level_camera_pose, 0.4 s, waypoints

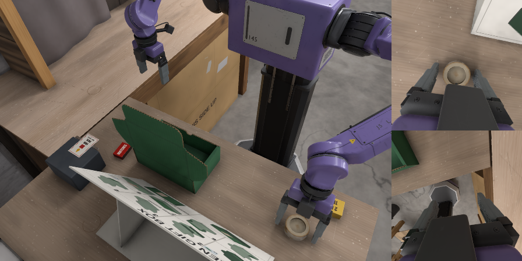R -181 595 794, 0 100 0, -77 0 63, 94. L 209 716 298, -19 94 -29, -83 0 55, 82. Camera 737, -5 75 66, 100 6 0
R455649448500600500423500563094 L552679325481594471417500555082

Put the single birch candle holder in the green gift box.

R455649448500600500423500564094 L552678324481594471417500555051
